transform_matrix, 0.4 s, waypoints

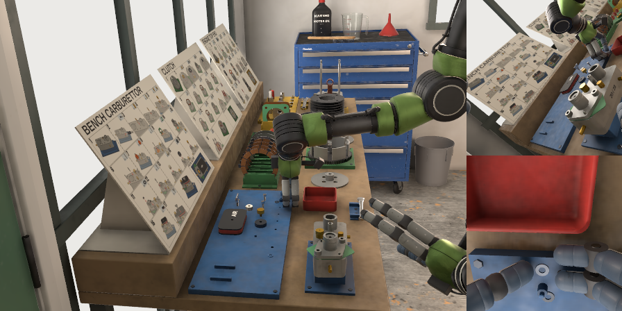R 499 -307 0, 0 -6 -100, 8 100 -6, 16, tips 0 -17 129, 12 16 131, -12 15 130. L 380 136 163, 56 -83 6, -51 -40 -76, 126, tips 0 75 145, 12 -74 147, -12 -74 147. Base. Camera 622 869 608, 1 -93 -37, -100 1 -6
right matrix: -0.997 0.080 -0.003 0.499 0.080 0.995 -0.055 -0.307 -0.001 -0.056 -0.998 0.000; gripper: 0.016; thumb: 0.000 -0.017 0.129; index: 0.012 0.016 0.131; middle: -0.012 0.015 0.130
left matrix: -0.657 -0.508 0.557 0.380 -0.396 -0.397 -0.828 0.136 0.642 -0.765 0.059 0.163; gripper: 0.126; thumb: 0.000 0.075 0.145; index: 0.012 -0.074 0.147; middle: -0.012 -0.074 0.147
base: 0.000 0.000 0.000

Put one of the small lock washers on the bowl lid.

right matrix: -0.997 0.079 -0.005 0.499 0.079 0.995 -0.056 -0.308 0.000 -0.056 -0.998 -0.001; gripper: 0.002; thumb: 0.000 -0.010 0.129; index: 0.012 0.008 0.130; middle: -0.012 0.007 0.131
left matrix: -0.656 -0.509 0.558 0.380 -0.396 -0.396 -0.828 0.136 0.643 -0.764 0.058 0.163
